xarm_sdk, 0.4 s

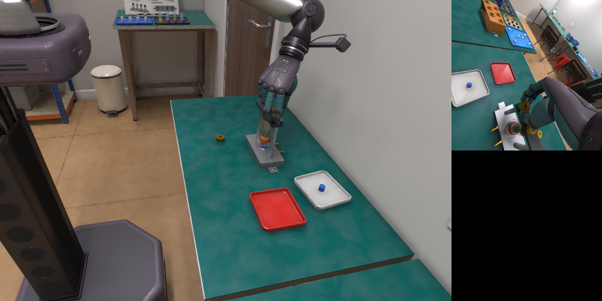R 588 -117 151, 1 1 -100, -75 -66 -2, 19, tips 13 29 124, 24 62 125, 6 63 124, -10 42 56, -22 42 51. Base. Camera 306 -677 485, 21 78 -59, 97 -23 5
arm.set_servo_cartesian([587.8, -116.8, 151.4, -178.9, 0.1, -48.7])
arm.set_gripper_position(165)
arm.move_thumb(13.5, 29.3, 123.8)
arm.move_index(24.2, 62.3, 125.4)
arm.move_middle(5.6, 63.4, 124.1)
arm.move_ring(-10.4, 42.4, 56.0)
arm.move_little(-22.0, 41.7, 51.2)
base.move(0.0, 0.0, 0.0)

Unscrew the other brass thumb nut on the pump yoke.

arm.set_servo_cartesian([587.6, -116.2, 151.0, -180.0, 0.0, 14.1])
arm.set_gripper_position(35)
arm.move_thumb(14.7, 45.7, 119.0)
arm.move_index(22.8, 54.7, 123.2)
arm.move_middle(5.6, 57.7, 122.2)
arm.move_ring(-10.6, 42.7, 55.6)
arm.move_little(-21.3, 40.9, 51.6)
base.move(-0.1, 0.1, 0.0)
